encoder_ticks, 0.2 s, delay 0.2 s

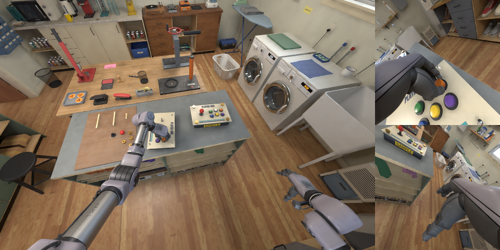R joints -30 65 126 28 -50 44, 399 -420 194, 0 0 -100, 100 0 0, 96, tips 15 -12 123, 26 105 124, 5 106 125, -16 106 122, -40 102 103. L joints 37 9 56 44 -92 -87, 571 251 79, 0 0 -100, -10 99 0, 16, tips 16 -31 124, 22 -63 125, 5 -62 125, -12 -43 56, -28 -40 51. Torso joints 775. Base. Head 11 57. Camera 228 14 855, 53 11 -84, 20 -98 0
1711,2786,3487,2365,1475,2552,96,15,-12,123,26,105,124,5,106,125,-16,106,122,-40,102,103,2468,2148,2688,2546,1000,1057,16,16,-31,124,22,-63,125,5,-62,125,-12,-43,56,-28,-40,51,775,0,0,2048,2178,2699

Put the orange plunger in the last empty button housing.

1711,2787,3487,2365,1476,2553,96,15,-12,123,26,105,124,5,106,125,-16,106,122,-40,102,103,2470,2147,2675,2545,1009,1049,1,17,-49,119,21,-53,123,5,-53,121,-12,-42,56,-27,-40,51,775,0,0,2048,2177,2700
